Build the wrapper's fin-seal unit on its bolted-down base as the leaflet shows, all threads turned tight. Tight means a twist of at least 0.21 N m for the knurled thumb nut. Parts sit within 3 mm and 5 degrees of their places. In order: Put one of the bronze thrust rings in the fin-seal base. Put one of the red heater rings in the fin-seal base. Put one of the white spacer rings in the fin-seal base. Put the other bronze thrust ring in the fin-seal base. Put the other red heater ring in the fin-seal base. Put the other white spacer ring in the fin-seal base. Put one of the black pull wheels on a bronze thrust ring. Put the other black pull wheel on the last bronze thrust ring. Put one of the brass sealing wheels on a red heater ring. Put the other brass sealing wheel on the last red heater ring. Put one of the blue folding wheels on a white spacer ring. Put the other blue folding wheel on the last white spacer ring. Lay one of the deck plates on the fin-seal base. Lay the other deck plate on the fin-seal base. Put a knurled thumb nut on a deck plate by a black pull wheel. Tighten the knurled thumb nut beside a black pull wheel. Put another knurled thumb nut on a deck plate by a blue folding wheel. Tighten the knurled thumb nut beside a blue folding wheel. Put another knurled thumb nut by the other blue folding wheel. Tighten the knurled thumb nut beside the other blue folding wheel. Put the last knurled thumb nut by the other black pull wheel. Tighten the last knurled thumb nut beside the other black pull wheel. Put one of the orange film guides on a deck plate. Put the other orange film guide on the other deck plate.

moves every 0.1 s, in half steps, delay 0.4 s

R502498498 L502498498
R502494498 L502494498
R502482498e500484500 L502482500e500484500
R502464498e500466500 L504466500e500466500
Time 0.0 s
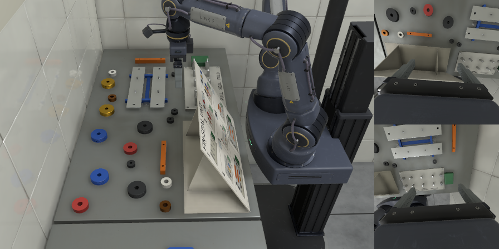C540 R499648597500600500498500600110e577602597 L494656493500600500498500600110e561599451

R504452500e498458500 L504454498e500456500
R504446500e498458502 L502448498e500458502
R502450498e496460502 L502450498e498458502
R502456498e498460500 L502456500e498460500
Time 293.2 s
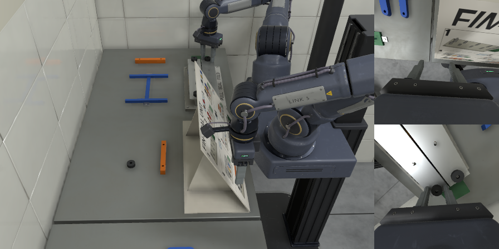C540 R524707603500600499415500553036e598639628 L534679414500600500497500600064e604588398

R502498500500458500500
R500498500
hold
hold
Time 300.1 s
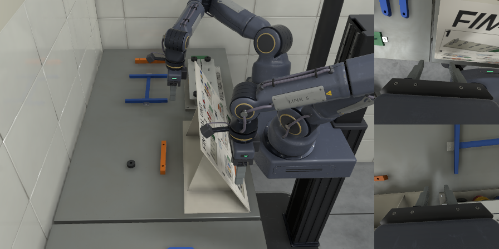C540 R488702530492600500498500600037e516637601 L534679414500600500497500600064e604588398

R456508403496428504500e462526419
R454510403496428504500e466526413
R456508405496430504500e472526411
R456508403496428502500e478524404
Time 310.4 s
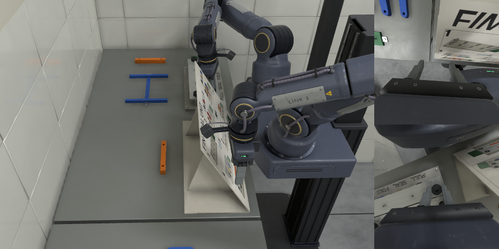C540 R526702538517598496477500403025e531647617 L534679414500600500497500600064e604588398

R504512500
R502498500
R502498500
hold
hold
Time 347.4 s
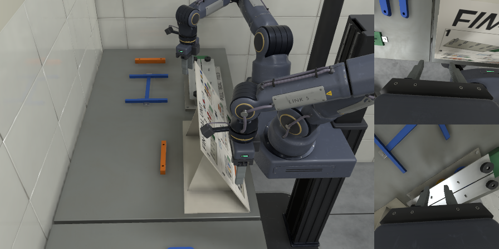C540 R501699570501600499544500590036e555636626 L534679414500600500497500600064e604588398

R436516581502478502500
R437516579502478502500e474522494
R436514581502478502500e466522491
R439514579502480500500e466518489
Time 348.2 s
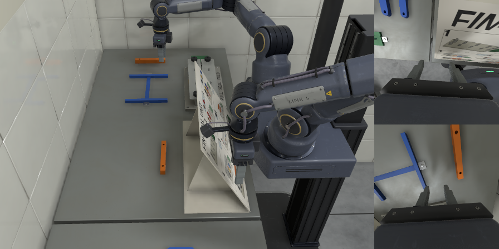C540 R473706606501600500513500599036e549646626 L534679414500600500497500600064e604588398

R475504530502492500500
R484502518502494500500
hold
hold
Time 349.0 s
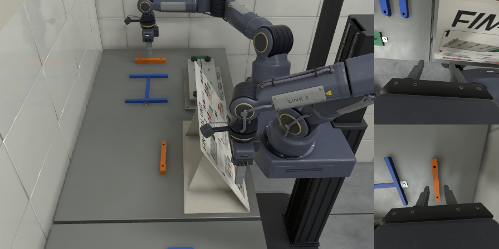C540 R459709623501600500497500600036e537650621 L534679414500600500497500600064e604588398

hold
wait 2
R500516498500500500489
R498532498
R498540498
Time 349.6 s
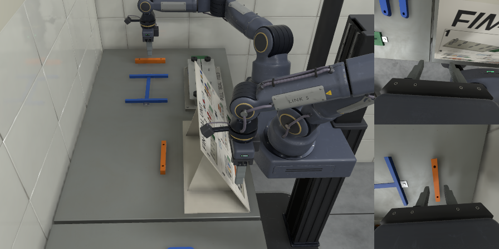C540 R459709623500600500497500600036e537650621 L534679414500600500497500600064e604588398

R500536500500502502500
R502530500
R502520500e498520500
R502510498
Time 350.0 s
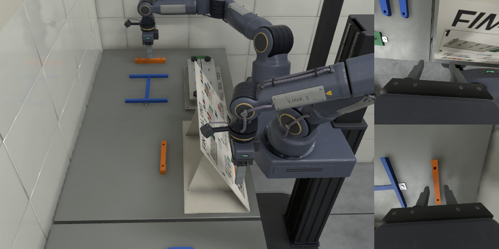C540 R459714623500600500497500600036e537651621 L534679414500600500497500600064e604588398

hold
hold
R502498500500500500475
hold
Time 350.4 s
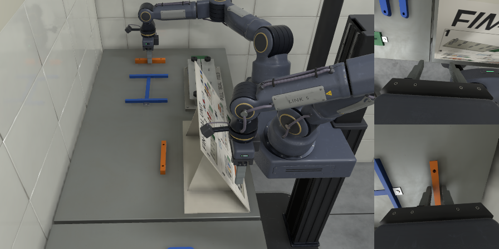C540 R459720623500600500498500600025e537655621 L534679414500600500497500600064e604588398

hold
hold
hold
hold
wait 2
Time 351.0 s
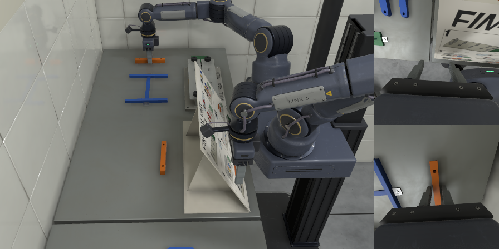C540 R459720623500600500498500600023e537656621 L534679414500600500497500600064e604588398

R502494500
R502474500
R504450498
R508436492500508500500
R514436486500520500500
R526446474500530500500e520474510
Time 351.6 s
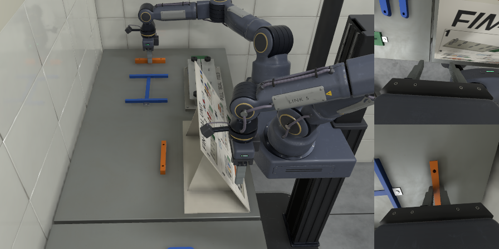C540 R459720623500600500498500600015e537656621 L534679414500600500497500600064e604588398

R537460461500534500500
R545470455498538500500
R545478455498538500500
R545482453498536498500e532488511
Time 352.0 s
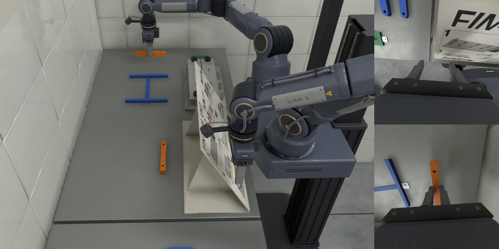C540 R460710622500600500502500600015e539648622 L534679414500600500497500600064e604588398

R545484453500536498500
R547486451500538500500
R549486451498538500500
R547486453498538500500
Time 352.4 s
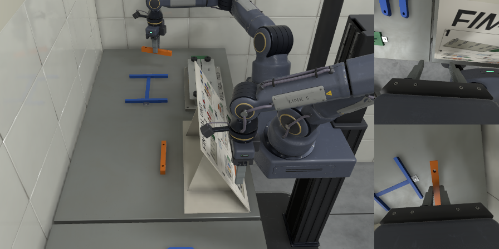C540 R469701613499600500532500595015e546643625 L534679414500600500497500600064e604588398

R547488453500538500500e528486505
R547488451500536500500
R547488451498538500500
R547488451498538500500
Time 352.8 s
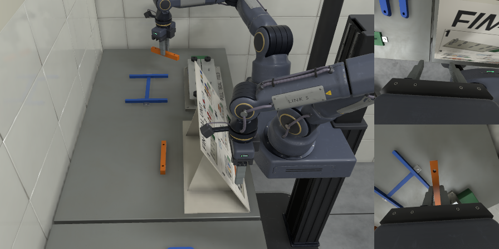C540 R478699603500600500557500582015e553640627 L534679414500600500497500600064e604588398

R547490453500538498500e520482502
R547490453500538498500
R547492453500538500500
R547494453500536500500
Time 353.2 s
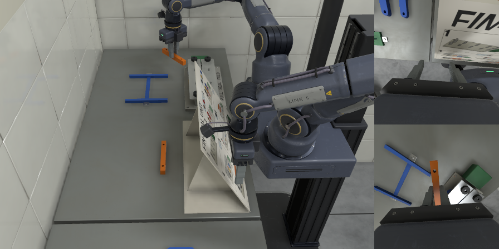C540 R489696592499600500578500563015e559635627 L534679414500600500497500600064e604588398

R549498451498538500500e512482496
R545506453498536500500e508490498
R541516459500536500500e502492498
R529526471500528500500
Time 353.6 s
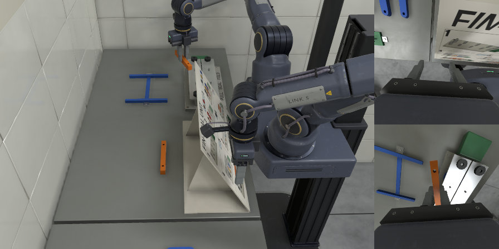C540 R499694582500600501592500538015e562630627 L534679414500600500497500600064e604588398

R516532484498518500500
R506522492498510500500
hold
hold
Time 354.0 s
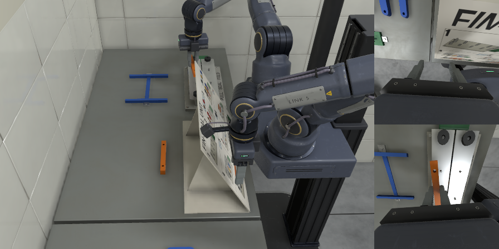C540 R508696572500600500599500511015e564627626 L534679414500600500497500600064e604588398

hold
R502500502
R502506502
R502510500
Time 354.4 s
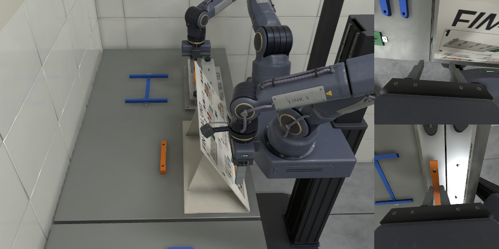C540 R510701570500600500600500502015e563628626 L534679414500600500497500600064e604588398

R502510500
R502510500
R500510500
R500510498
R502510498
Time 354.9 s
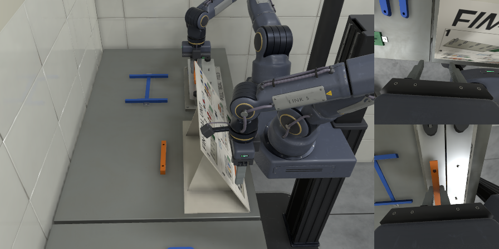C540 R510702571500600500600500502015e563628626 L534679414500600500497500600064e604588398

R502510500
R502506500
hold
hold
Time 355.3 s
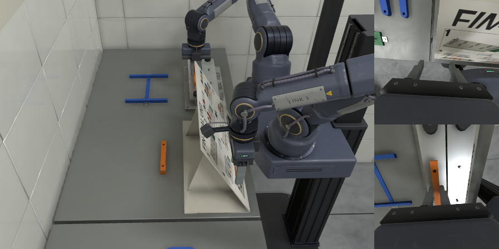C540 R510704571500600500600500503015e562629627 L534679414500600500497500600064e604588398

R500500500
hold
hold
hold
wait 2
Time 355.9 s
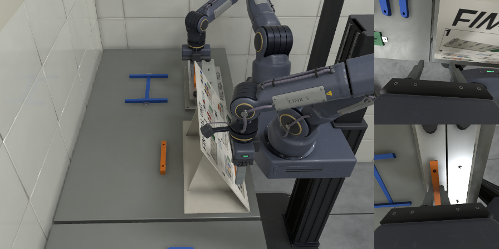C540 R510705571500600500600500503015e562630627 L534679414500600500497500600064e604588398

hold
hold
R502500500500500500510
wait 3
R500496500
R500482498500496500500
R498462496500490500500
R482454480502472500500e478486492
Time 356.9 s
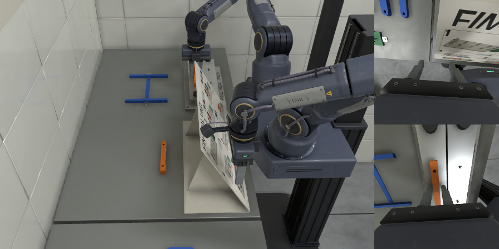C540 R510705571500600500600500503025e562630627 L534679414500600500497500600064e604588398

R461454463504450500500e442494485
R443466445504436502500e411504474
R433476435504428502500e399512468
R427486429504424502500e393520460
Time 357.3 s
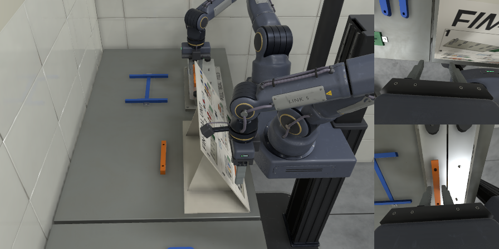C540 R510701570500600500600500506025e562627626 L534679414500600500497500600064e604588398

R425490429502426502500e399526454
R427494429502426504500e409526450
R429496427502424504500e415524444
R432498421502424506500e421522439
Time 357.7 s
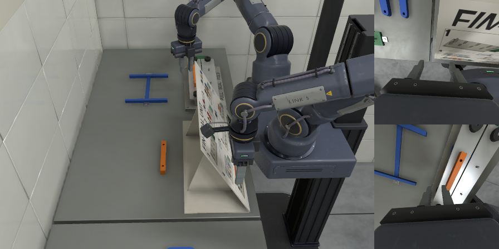C540 R498694560499600503587500549025e545628621 L534679414500600500497500600064e604588398

R438500417502426506500e429522437
R450504411500426506500e435524435
R460508407498424506500e441522431
R476514402498424506500e449524435
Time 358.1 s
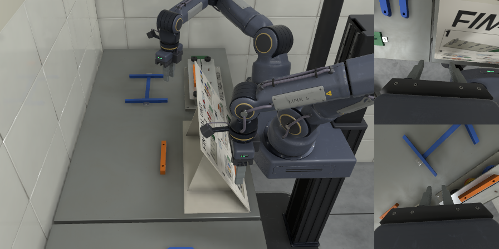C540 R482693544495600503547500588025e525633609 L534679414500600500497500600064e604588398

R490518400498426504500e455524435
R504520400498426504500e459526433
R516522400498424506500e465528437
R524524402496424506500e469530437
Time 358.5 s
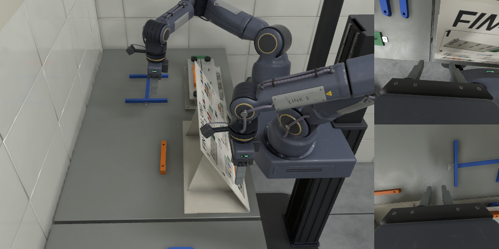C540 R470694524491600499493500600025e510638595 L534679414500600500497500600064e604588398

R528526403496426504500e473528437
R530526405496426502500e477526436
R532526405496426502500e479528430
R530524413494434502500e483528434
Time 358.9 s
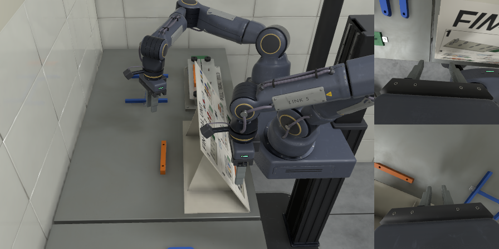C540 R471698503491599493440500580025e501644581 L534679414500600500497500600064e604589398

R525520428496444502500e489522444
R519516446496454500500
R515510456496464500500
R510504474498480500500
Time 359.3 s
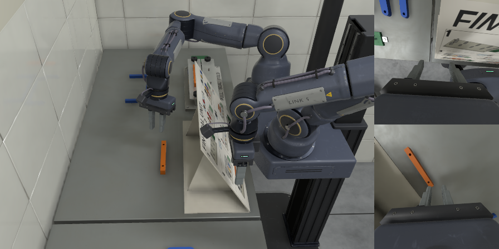C540 R476704484494599487409500543025e496650566 L534679414500600500497500600064e604589398

hold
hold
hold
hold
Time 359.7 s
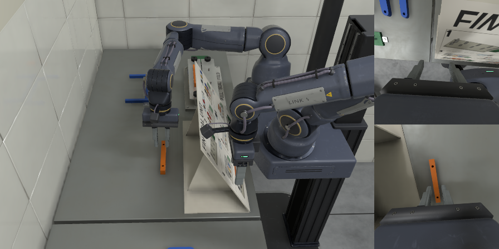C540 R481708468500599483400500501025e494653555 L534679414500600500497500600064e604589398

hold
hold
R502500504
hold
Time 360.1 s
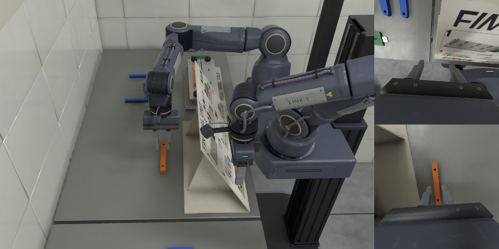C540 R481709467501598483400500498025e494653554 L534679414500600500497500600064e604589398

hold
R502498502
hold
R504504502500498500500
R504520502
R504534500
R502540500e500526498
R500536502e502528502 Le498498502
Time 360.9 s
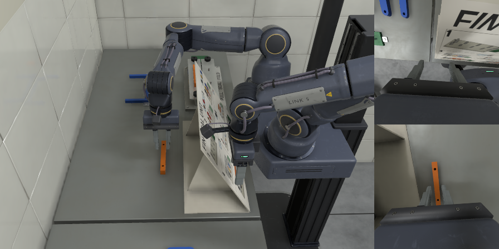C540 R481709467501598483400500498025e494653554 L534679414500600500497500600064e604589398

R502528502
R502516502
R502508502
hold
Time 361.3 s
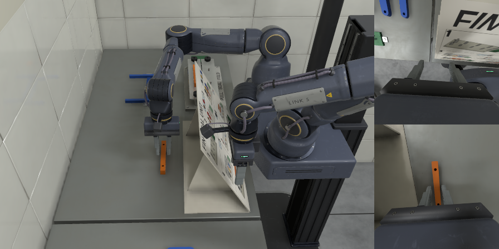C540 R482716467501599483400501497025e494657554 L534679414500600500497500600064e604589398

hold
R502498502500500502475
hold
hold
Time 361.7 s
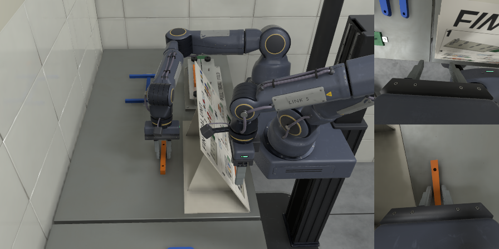C540 R482720467501599483400500497025e494659554 L534679414500600500497500600064e604588398

hold
hold
hold
hold
hold
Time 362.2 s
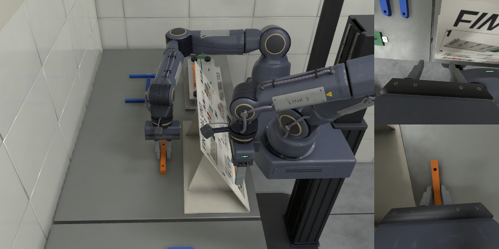C540 R482720467500599483400500497016e494659554 L534679414500600500497500600064e604588398

R502490502
R502468502
R502444506e500478508
R502430518
R505428542
R507440572
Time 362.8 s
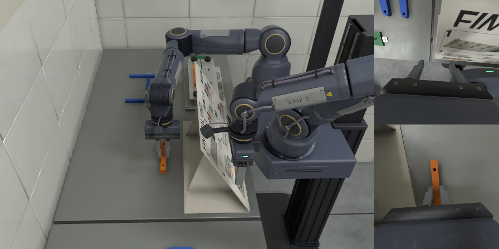C540 R482718467500599483400500497015e494659554 L534679414500600500497500600064e604588398

R510454592e520480590
R512466604e526492594
R512474606500500498500e534492597
R512476610e542492599
